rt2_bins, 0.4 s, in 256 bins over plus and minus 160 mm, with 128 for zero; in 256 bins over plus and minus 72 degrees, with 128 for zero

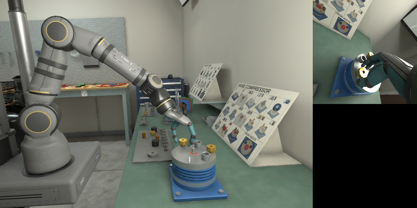R 504 18 119, 0 1 -100, 86 -52 0, 35, tips 13 16 105, 20 63 105, 5 63 106. Base. Camera 407 -560 368, 2 98 -20, 100 -3 -4

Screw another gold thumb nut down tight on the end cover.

0 128 128 128 128 128 170 146 128 128 128 128 128 128 128 128 128 128 128 128
